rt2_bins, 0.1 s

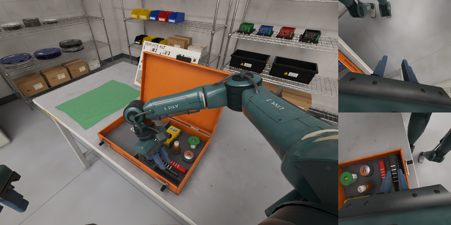R 377 -152 84, -42 -24 -87, -49 87 0, 17. L 363 217 195, 1 -1 -100, 26 96 0, 40. Base. Head -26 40. Camera 106 -37 560, 69 -34 -64, -44 -90 0

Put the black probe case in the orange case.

0 127 128 122 128 128 128 223 128 128 128 128 128 128 162 128 128 128 128 128
